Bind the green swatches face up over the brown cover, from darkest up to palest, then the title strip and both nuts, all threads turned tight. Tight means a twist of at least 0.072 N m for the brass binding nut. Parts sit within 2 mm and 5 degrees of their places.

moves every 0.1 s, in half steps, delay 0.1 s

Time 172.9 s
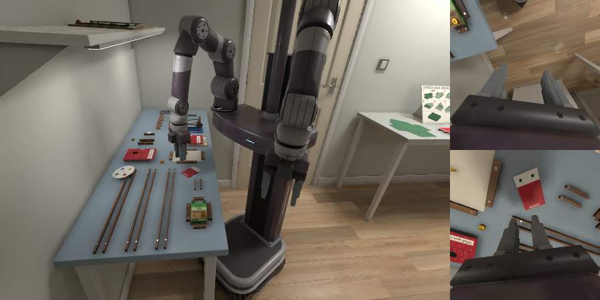C529 R456626456500600498566499425026e470502473 L537594360500600500595500468063e554490409

R419500609502462501500
R415498604502460501500
R411500602502460501500
R404500598502460501500
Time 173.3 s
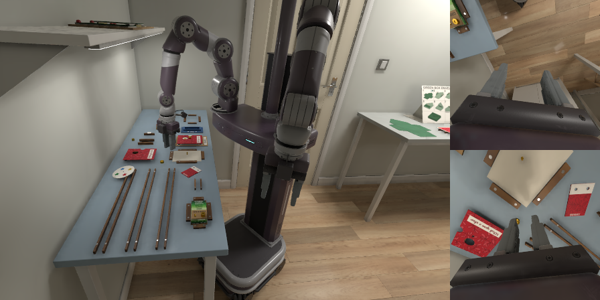C529 R437626481501600498586498449026e459503489 L537594360500600500595500468063e554490409

R401500596503460502500
R399500592502462504500
R398500589501462503500
R395504587502460501500
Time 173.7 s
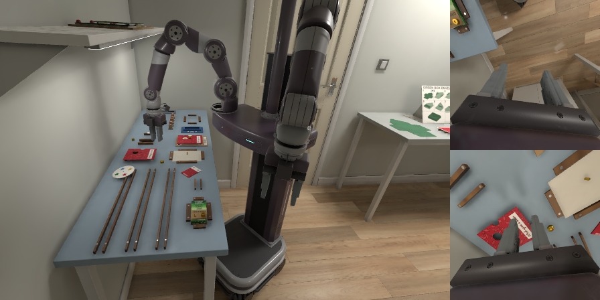C529 R416626500501600498597499475026e449506502 L537594360500600500595500468063e554490409

R391508585503460502500
R389514581502460504500
R394518577501462503500
R406522566501468503500
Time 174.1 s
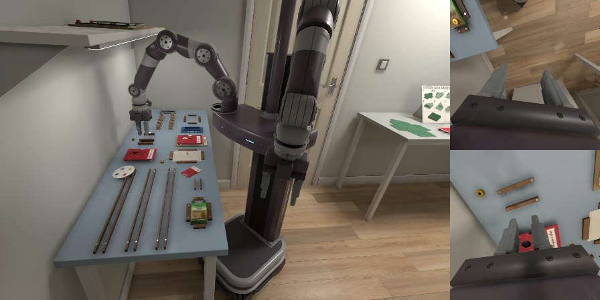C529 R394628517501600499600499503026e439516512 L537594360500600500595500468063e554490409

R425522552501474503500
R449516536501482503500
R469510523502488504500
R485504512
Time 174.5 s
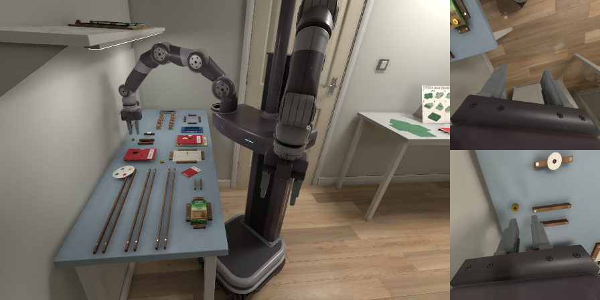C529 R380632526501600499598499520026e431528518 L536594360500600500595500468063e554490409

R495500504502498501500
hold
hold
hold
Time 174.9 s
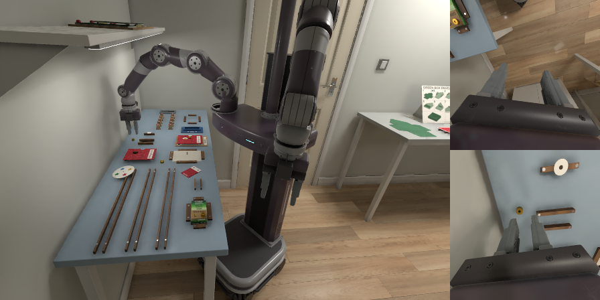C529 R378633527501600500598499521026e430530519 L537594360500600500595500468063e554490409

hold
R504496498
hold
hold
R503498499
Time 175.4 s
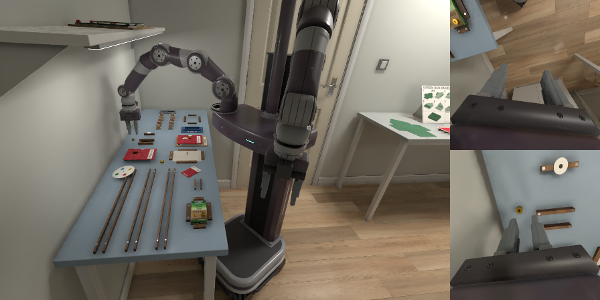C529 R378632527501600500598499521026e430530519 L537594360500600500595500468063e554490409

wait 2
R497508501
R493522500
R492532502499500502500
R492536502
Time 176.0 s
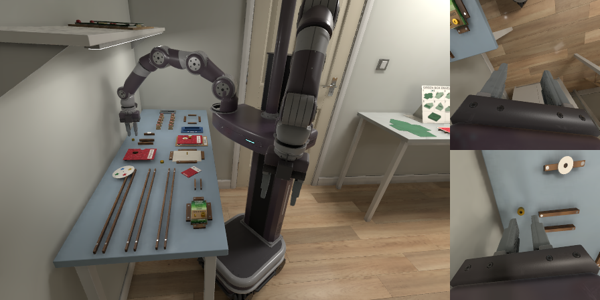C529 R377635526501600500598499521026e429532519 L537594360500600500595500468063e554490409

R494534501
R500530500
R503520499
R503512499
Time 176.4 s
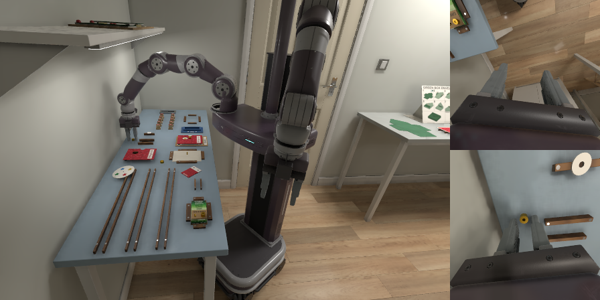C529 R376643527500600500598500521026e427538519 L537594360500600500595500468063e554490409

hold
R502500501
hold
hold
R502500501500500500484
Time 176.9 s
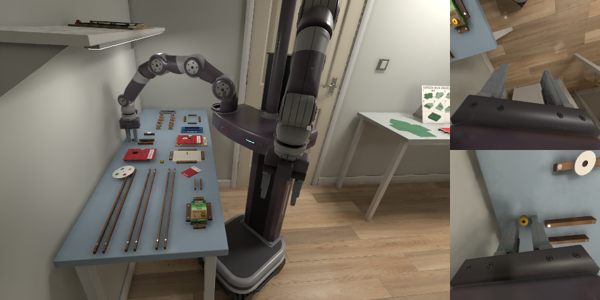C529 R376644527500600500598500521026e426540519 L537594360500600500595500468063e554490409

hold
hold
R503500499500500500495
hold
R503500499500500500495
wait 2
R502486501
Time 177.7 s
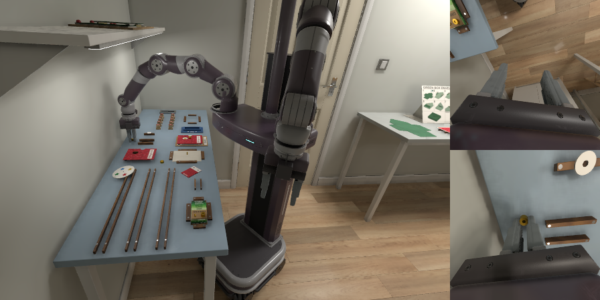C529 R376644527500600500598500521013e426540519 L537594360500600500595500468063e554490409

R504468500
R509446496
R520434491
R541432481
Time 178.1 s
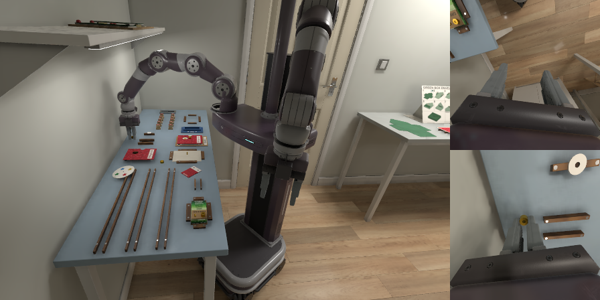C529 R376639526500600500598500521013e428535519 L536594360500600500595500468063e554490409

R563438469
R588458454
R608476443499502497500
R618490438
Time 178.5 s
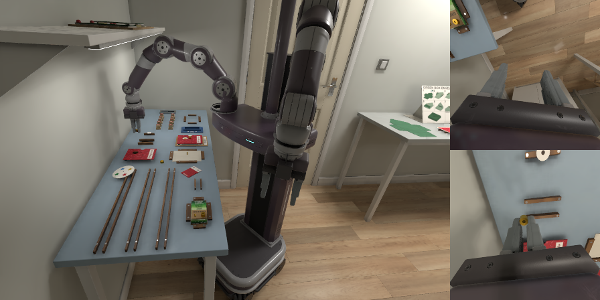C529 R388627520499600500598501521013e436519515 L537594360500600500595500468063e554490409

R621496432499502497500
R622498428
R619498424
R616498422498502499500
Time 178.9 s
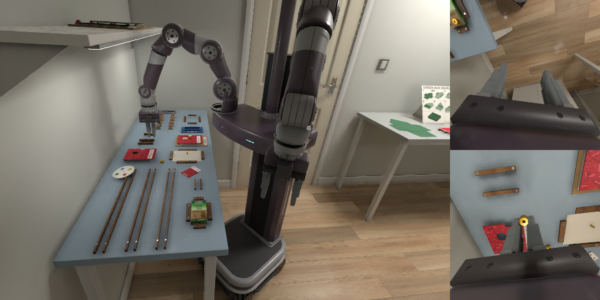C529 R412626507499600500598501520013e447508507 L537594360500600500595500468063e554490409

R614498418
R609498415499502497500
R605498410
R599498404498502499500
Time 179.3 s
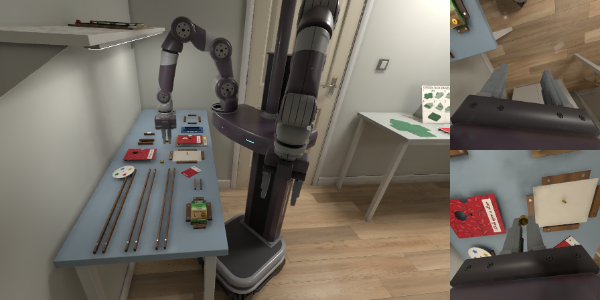C529 R433626492499600500598501519013e457503495 L537594360500600500595500468063e554490409

R593498398
R585500393
R576500387499502497500
R568500382
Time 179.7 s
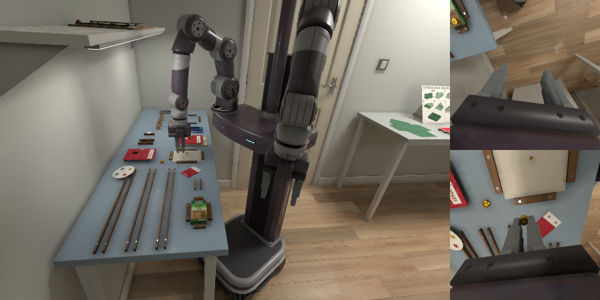C529 R455626469499600500598501517013e468501480 L537594360500600500595500468063e554490409

R562498376
R554500373
R549500370498502499500
R542500368
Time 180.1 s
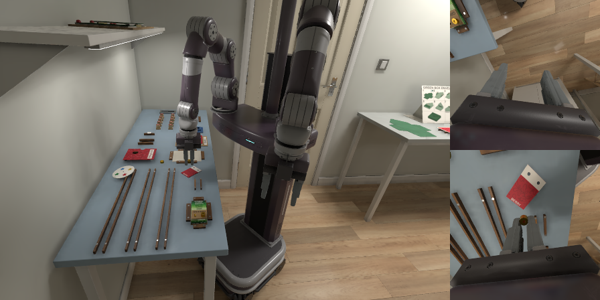C529 R468626444500600501599500517013e479504465 L537594360500600500595500468063e554490409

R537500367
R532502364497502498500
R529506365
R524510366496502500500
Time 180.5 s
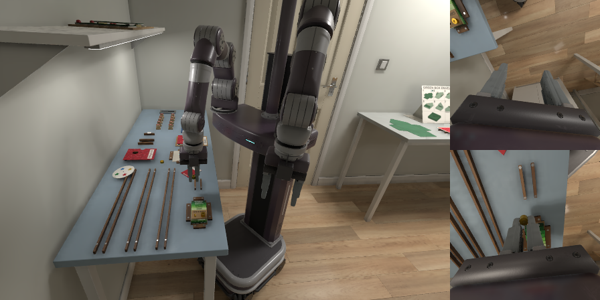C529 R476626416500600501599500515013e485511452 L537594359500600500595500468063e554490409

R521514371
R518516386
R514516407
R509512437
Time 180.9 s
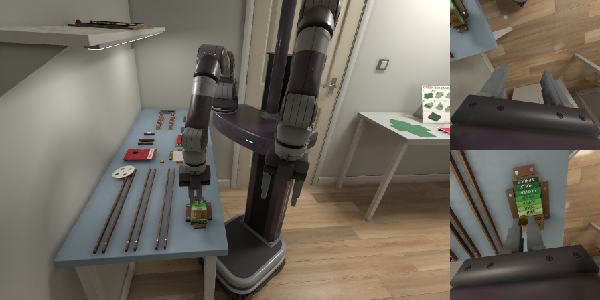C529 R480629390500600501599500514013e488524439 L537594359500600500595500468063e554490410

R505508463497502501500
R504504483
hold
hold
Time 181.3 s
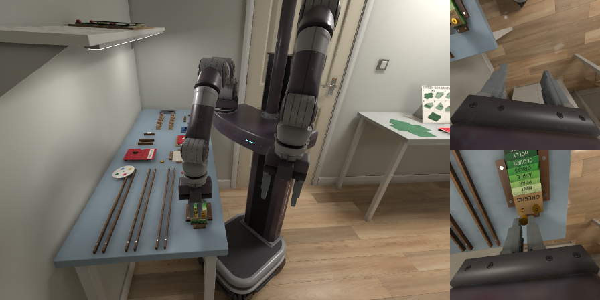C529 R482631380500600500599500513013e490532435 L537594359500600500595500468063e554490410

hold
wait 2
R498498503
hold
hold
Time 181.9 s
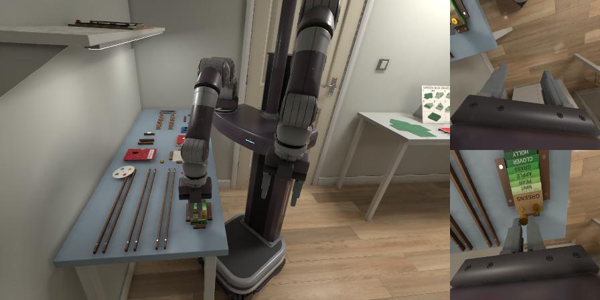C529 R482631380500600500599500513013e489532435 L537594359500600500595500468063e554490409

hold
R498504506
R497508512
R496510514
R498510511
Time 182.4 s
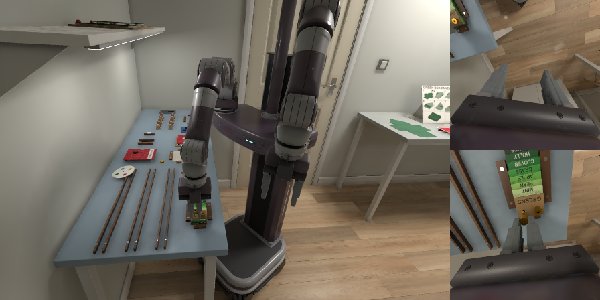C529 R481633381500600500599500513013e489532435 L537594359500600500595500468063e554490409

R498510506
R500508504
R501506503
R501506503
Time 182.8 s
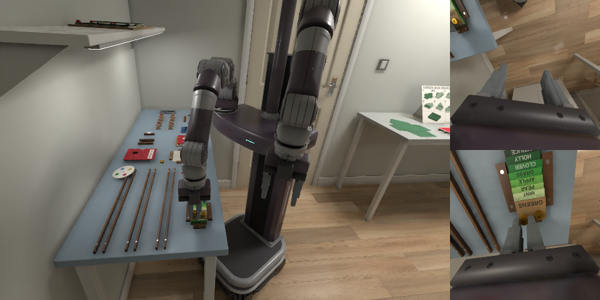C529 R481635382500600500599500513013e489533435 L537594359500600500595500468063e554490409

R501506503
R501508503
hold
hold
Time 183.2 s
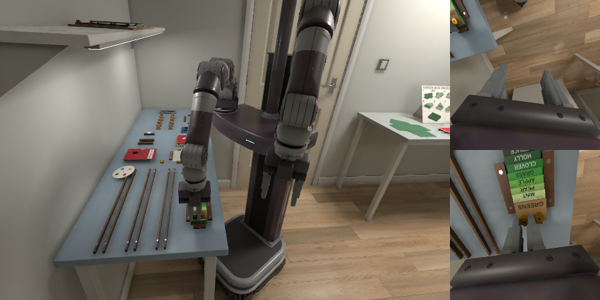C529 R481637382500600500599500513013e489534434 L537594359500600500595500468063e554490409

hold
R496498502500550500500
R491498504500598500500
R490498505502620501500
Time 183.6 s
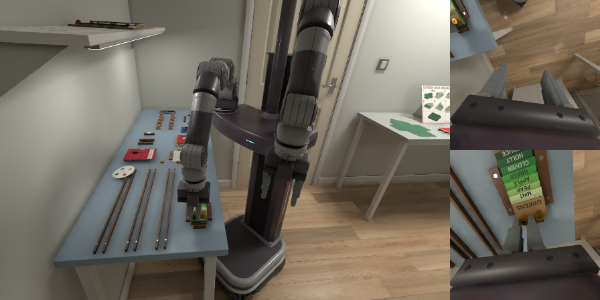C529 R481637382500600500600500490013e489534434 L537594359500600500595500468063e554490409

R491498506502624501500
R492498509502624501500
R495498511499624502500
R497498512499622502500
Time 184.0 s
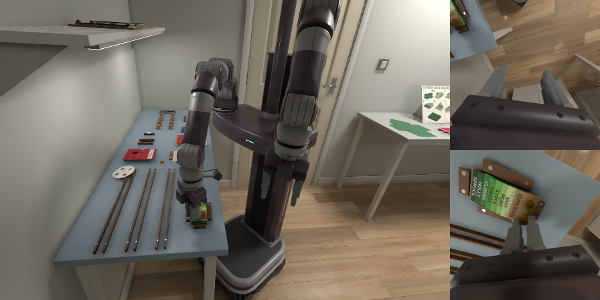C529 R479637383500600500555500416013e487534435 L537594359500600500595500468063e554490409

R499498513502622501500
R501498513502624501500
R503498514502624501500
R504498512501624503500
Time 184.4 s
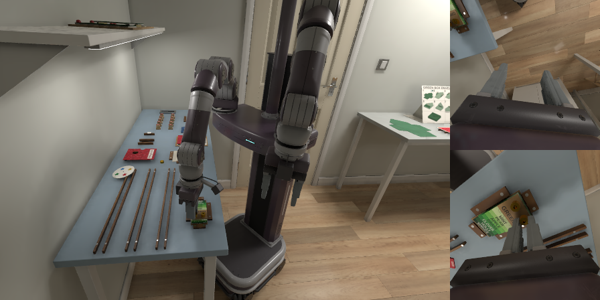C529 R479637385500600500470500405013e487533435 L537594359500600500595500468063e554490409

R505498510502624501500
R509498508500624500500
R510498506499616502500
R507498504500574500500
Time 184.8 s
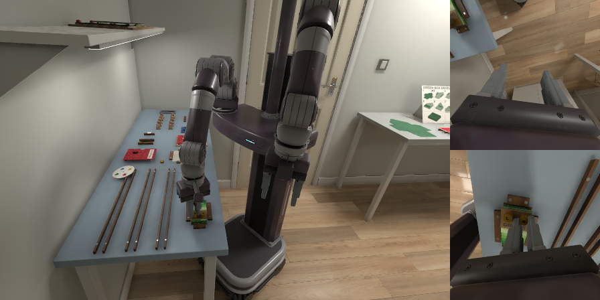C529 R480637387500600500411500454013e488532436 L537594359500600500595500468063e554490409

R502498504500530500500
hold
hold
R501498503500496500510
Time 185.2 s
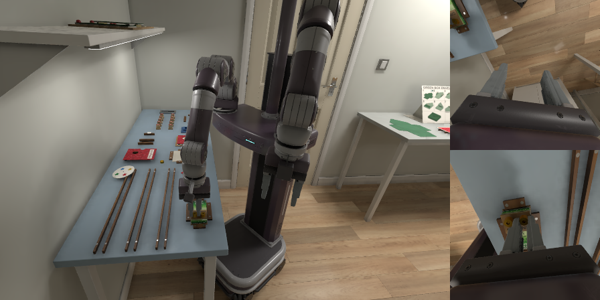C529 R480637387500600500401500486013e488531436 L537594359500600500595500468063e554490409

R499498502500486500504
R496498500500446500500
R493498500501404498500
R492498497501382498500
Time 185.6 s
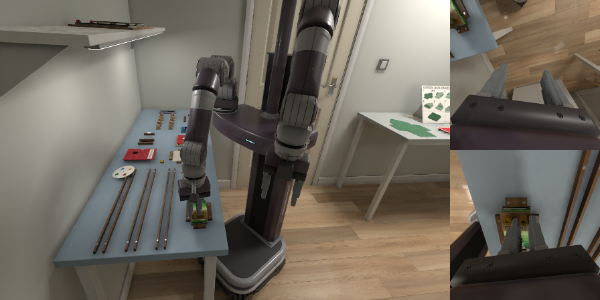C529 R480637387500600500408500460017e488531436 L537594359500600500595500468063e554490409

R493498496498378499500
R494498494498378499500
R495498492498378499500
R498498492498378499500
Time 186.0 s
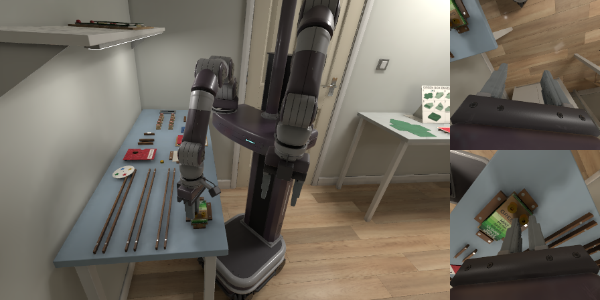C529 R478637385500600500472500404017e487532436 L537594359500600500595500468063e554490409

R503496492500378500500
R504494493500378500500
R506494494501378498500
R507496497501378498500
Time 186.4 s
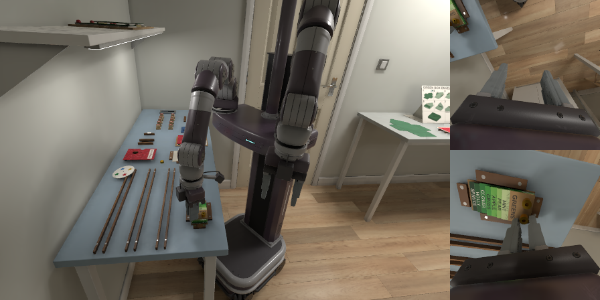C529 R479636383500600500557500418017e488533435 L537594359500600500595500468063e554490409

R508496498498378499500
R508494498498378499500
R509496501500386500492
R506498502500430500500
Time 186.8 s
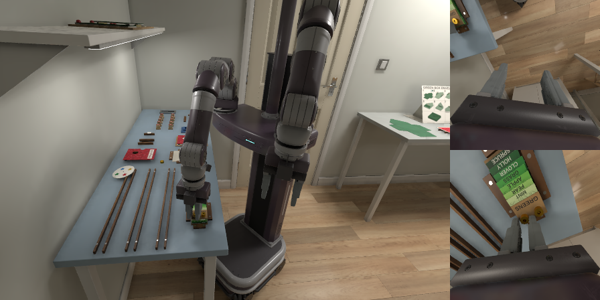C529 R481635382500600500600500491016e488533435 L537594359500600500595500468063e554490409

R501498503500484500500
R496498502500550500500
R491498504500596500495
R490498505500618500500
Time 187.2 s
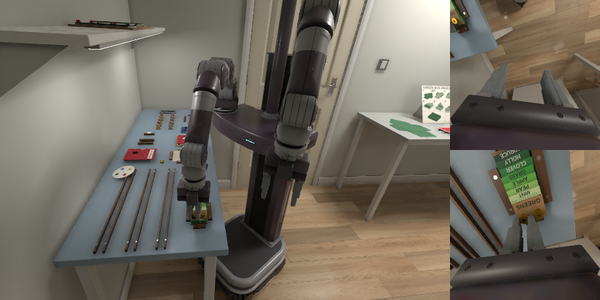C529 R481635382500600500600500497013e489534435 L537594359500600500595500468063e554490409

R491498506500622500500
R494498510501622503500
R495498511501622503500
R497498512502622501500
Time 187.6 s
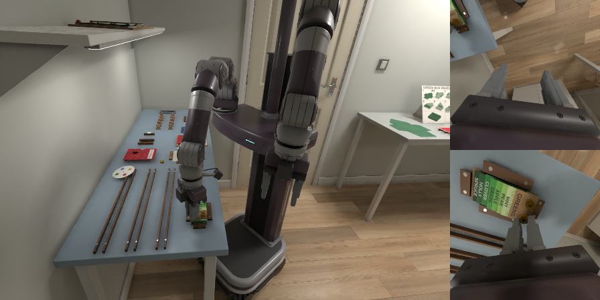C529 R479635383500600500553500415013e487533435 L537594359500600500595500468063e554490409

R499498513500622500500
R501498513499624502500
R502498511501624503500
R505498510502622501500
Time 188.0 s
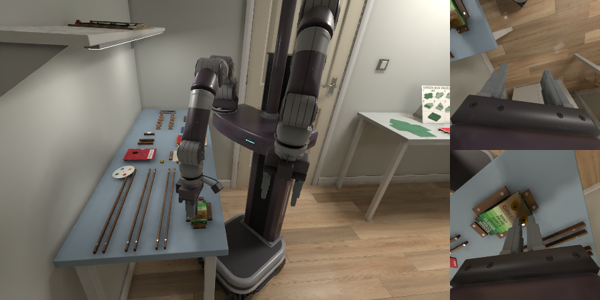C529 R478636385500600500479500402013e487532436 L537594359500600500595500468063e554490409

R508498510500622500500
R509498508500622500500
R508498505500614500500
R507498504500572500500
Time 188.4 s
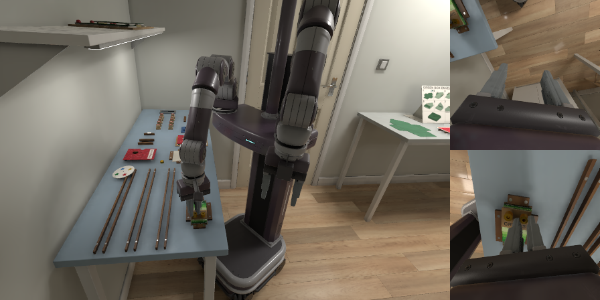C529 R480636387500600500407500464013e488531436 L537594359500600500595500468063e554490409

R502498504500528500500
hold
hold
R499498502500498500510
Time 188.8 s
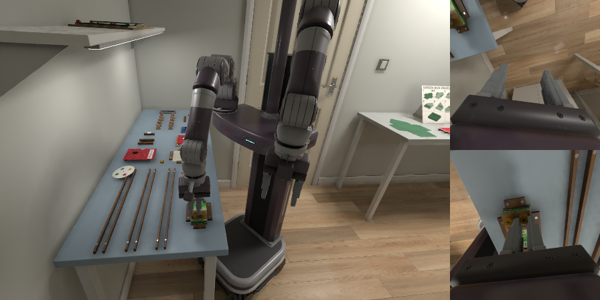C529 R480636387500600500401500485013e488531437 L537594359500600500595500468063e554490409

R499498502500486500504
R496498500500446500500
R493500500500404500500
R492498497498382499500
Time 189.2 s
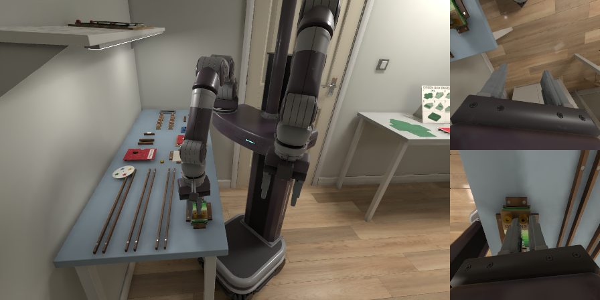C529 R480636387500600501405500469017e488531436 L537594359500600500595500468063e554490409

R493498496498378499500
R494498494498378499500
R497498493500378500500
R500498493500378500500
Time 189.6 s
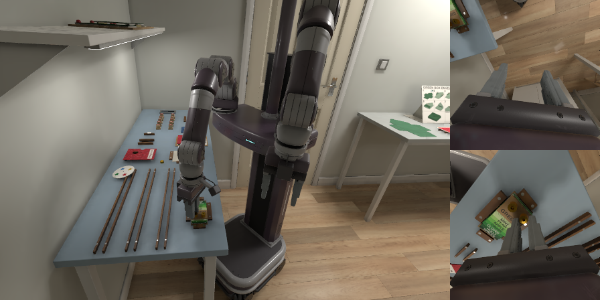C529 R478636385500600500472500404017e487532436 L537594359500600500595500468063e554490409

R502498494501378498500
R502498494499378497500
R504498493498378499500
R508498495498378499500
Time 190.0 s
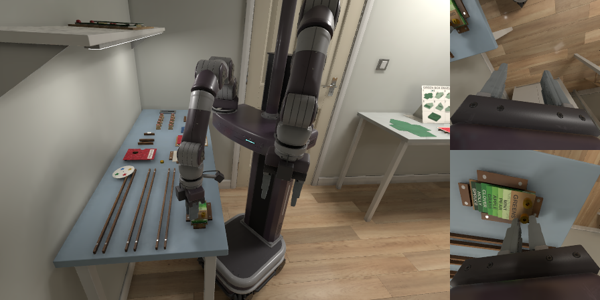C529 R479636383500600500557500418017e487533435 L537594359500600500595500468063e554490409

R509498496500378500500
R510498499500376500500
R509498501500386500492
R505498503501430498500
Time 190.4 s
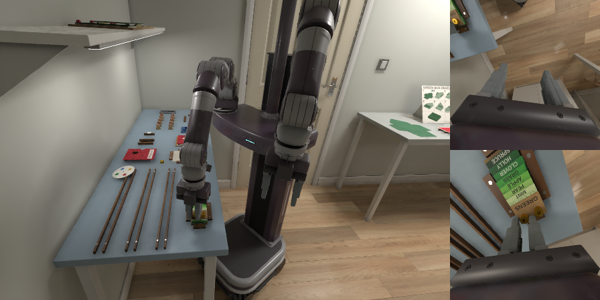C529 R481636382500600500600500491017e489534435 L537594359500600500595500468063e554490410

R501498503500486500500
R495498504500548500500
R492498505500596500495
R490498505500618500500
